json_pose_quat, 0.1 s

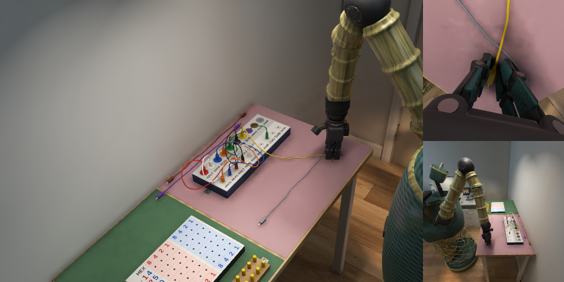R 443 -401 18, 0 0 -100, 32 -95 0, 20. Base. Camera 189 974 1270, 37 -67 -65, -90 -42 -9
{"arm": {"position": [0.443, -0.401, 0.018], "rotation": [0.002, 0.987, 0.160, -0.001], "gripper": 0.020}, "base": [0.000, 0.000, 0.000]}

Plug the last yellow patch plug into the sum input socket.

{"arm": {"position": [0.453, -0.398, 0.015], "rotation": [0.003, 0.987, 0.160, 0.000]}}
